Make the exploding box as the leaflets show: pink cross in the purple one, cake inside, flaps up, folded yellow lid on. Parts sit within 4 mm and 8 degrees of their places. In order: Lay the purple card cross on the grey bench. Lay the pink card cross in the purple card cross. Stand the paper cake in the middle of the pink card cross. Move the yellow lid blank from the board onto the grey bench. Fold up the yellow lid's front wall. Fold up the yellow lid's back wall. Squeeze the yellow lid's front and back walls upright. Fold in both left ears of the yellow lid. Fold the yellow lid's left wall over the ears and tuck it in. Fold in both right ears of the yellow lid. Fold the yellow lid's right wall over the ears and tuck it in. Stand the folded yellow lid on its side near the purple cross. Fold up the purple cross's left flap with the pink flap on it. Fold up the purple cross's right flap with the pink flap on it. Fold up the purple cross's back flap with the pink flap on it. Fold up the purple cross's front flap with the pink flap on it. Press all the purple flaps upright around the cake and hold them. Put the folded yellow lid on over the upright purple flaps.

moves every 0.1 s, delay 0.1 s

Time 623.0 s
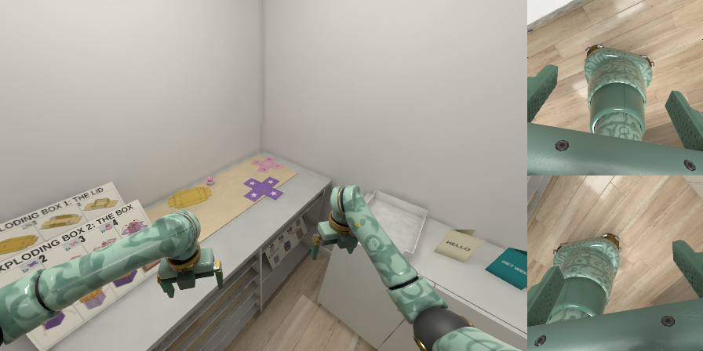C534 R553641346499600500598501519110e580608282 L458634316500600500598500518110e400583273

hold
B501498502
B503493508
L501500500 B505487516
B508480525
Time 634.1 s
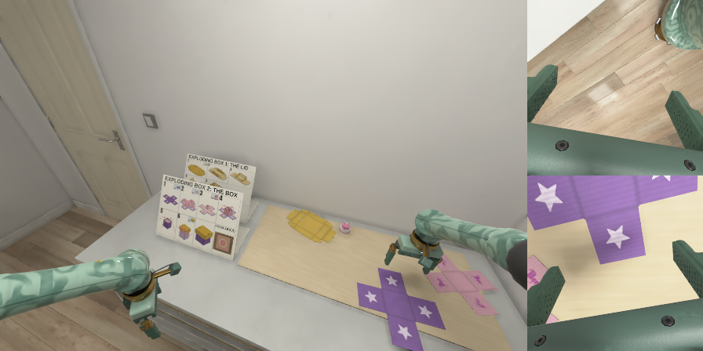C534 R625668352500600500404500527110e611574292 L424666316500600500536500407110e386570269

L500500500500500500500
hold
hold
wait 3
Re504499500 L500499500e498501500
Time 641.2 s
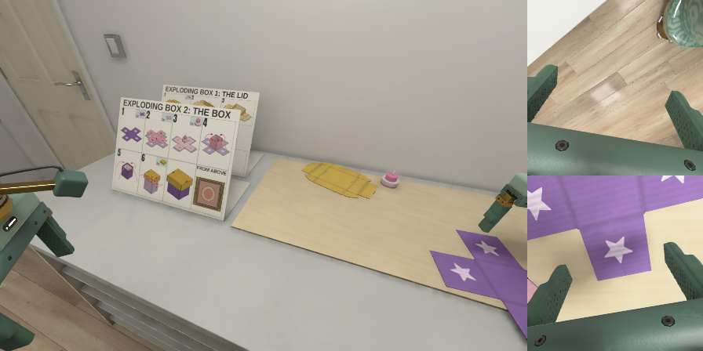C534 R631588320500600500404500527094e638542248 L429570284500600500536500407110e373522239

R501539498
R501531499
R500520500
R500509499
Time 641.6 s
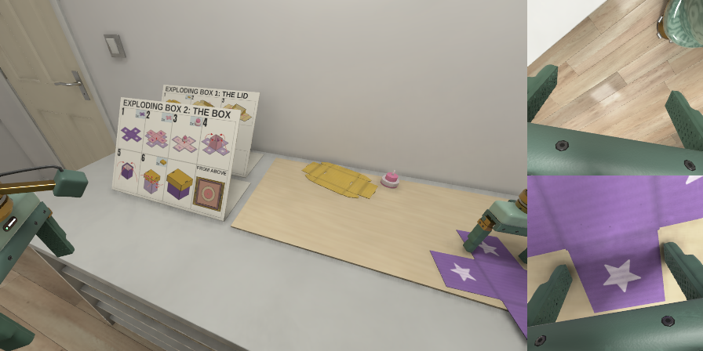C534 R631604320500600500404500527094e638543247 L429570284500600500536500407110e373522239

R500504499
R500504499499500500487
hold
hold
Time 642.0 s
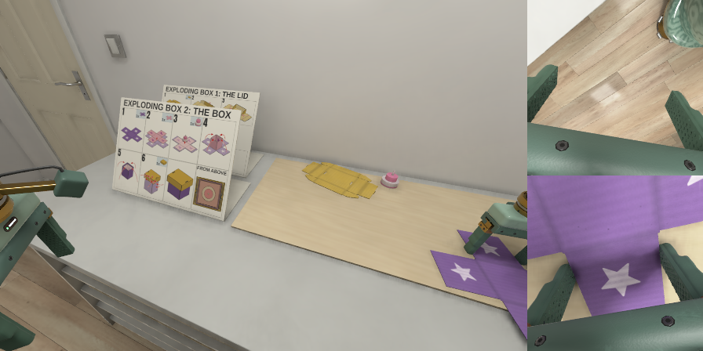C534 R632604320500600500404500527086e638543247 L429571284500600500536500407110e373522239

hold
R500498500500500500493
R500487500500500500504
R492480499
R476484498500501500500
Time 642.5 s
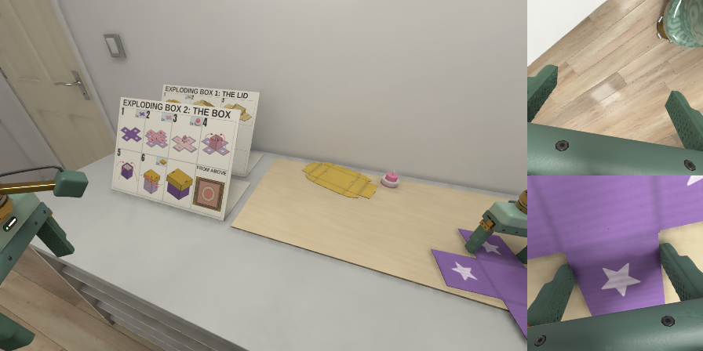C534 R631601319500600500404500527086e638543246 L429570284499600500536500407110e372522239

R463490499499504500500
R456493498499508500500
R453494497500511500500
R452495496500512501500
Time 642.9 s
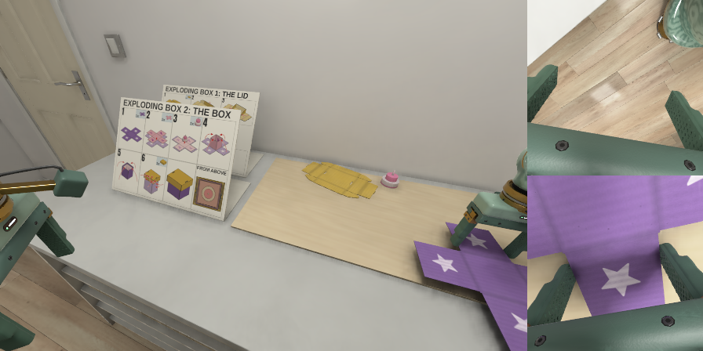C534 R614596318501600500407501536086e637543250 L429571284499600500536500407110e373522239

R451496495499513501500
R450497495499513501500
R450498495500512501500
R450499495500512501500e490504527
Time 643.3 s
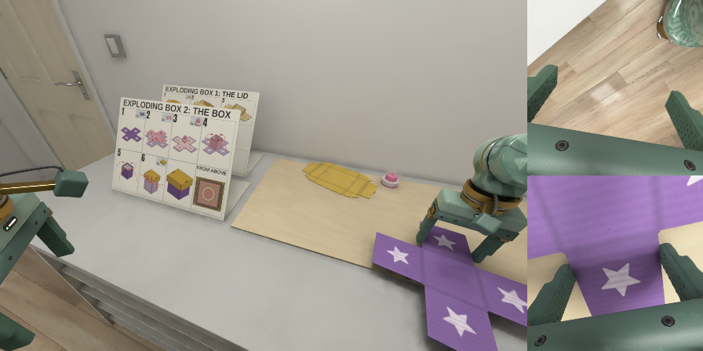C534 R592595317500600500415500553086e635546259 L429571284499600500536500407110e373522239

R451499495500512500500e487503530
R451499494500512500500e485502532
R450500494500512501500
R450500494500513501500
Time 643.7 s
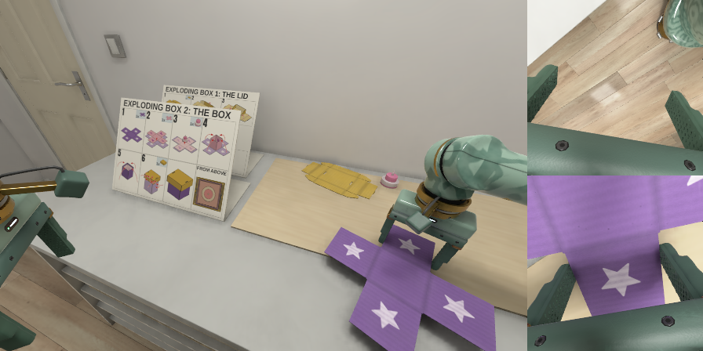C534 R570594314500600500427500568086e628546274 L429570284499600500536500407110e373522239

R449501493499513501500
R449501493500512501500
R449502493500512500500
R449503493500512500500
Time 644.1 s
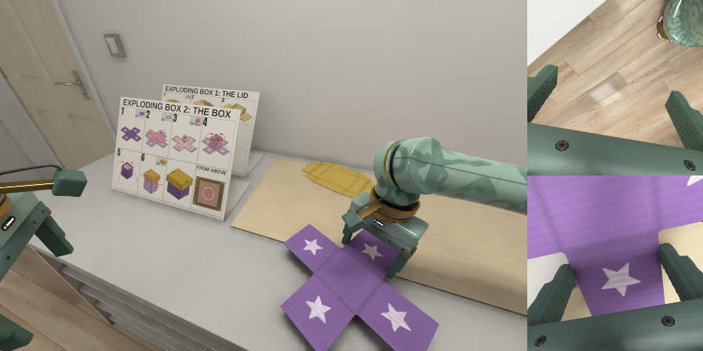C534 R548595311500600500441500581086e614546290 L429570284499600500536500407110e373522239

R449503493500513501500
R449504492500513501500
R448506492500512501500
R448508493500512501500
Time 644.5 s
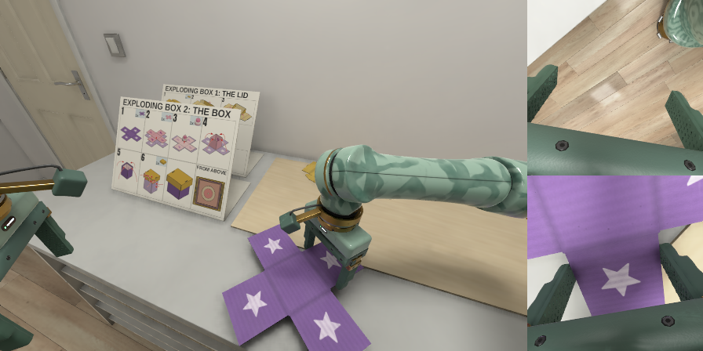C534 R528596308501600500456501590086e600545301 L429570284499600500536500407110e373522239

R454509494501511501500
R464510494501509501500
R478512496500506501500
R492515499
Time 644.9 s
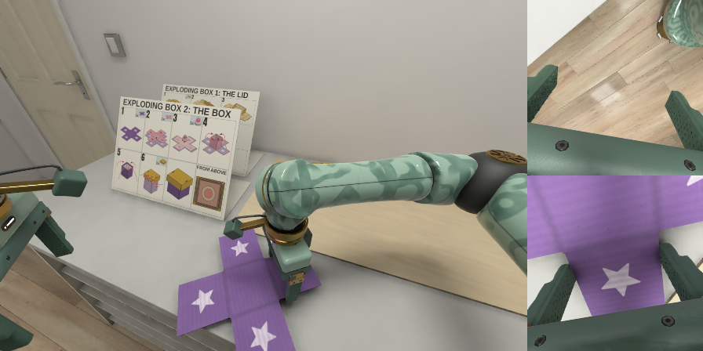C534 R507601305501600500472500596086e578546309 L429570284499600500536500407110e373522239

R499513500
R501506500
hold
hold
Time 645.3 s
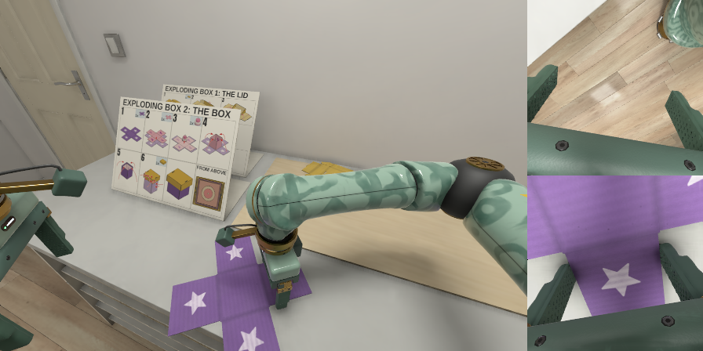C534 R506605305500600500473500596086e578548309 L429570284500600500536500407110e373522239

hold
R500501500
R500500500500500500520
hold
hold
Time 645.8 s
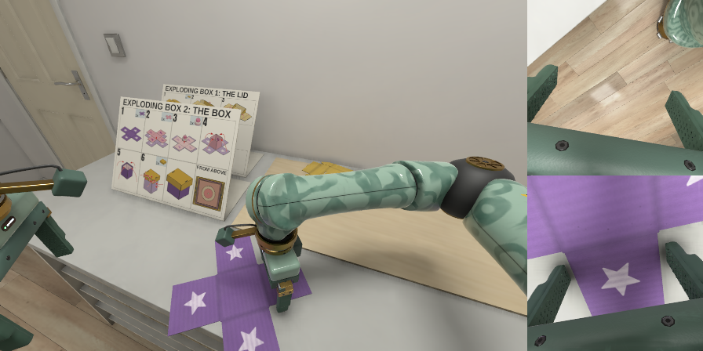C534 R505605305500600500473500596106e578548309 L429570284500600500536500407110e373522239

hold
R500497499
R500481499e501490499
R503464500500500501490
R519465501
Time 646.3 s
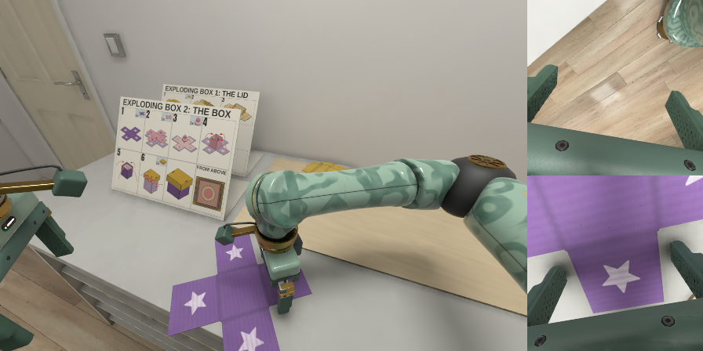C534 R506600305500600500473500596105e579543309 L429571284500600500535500407110e373522239

R537476503500501500500
R553481506500502499500
R563483506499503499500
R567486506499503500500
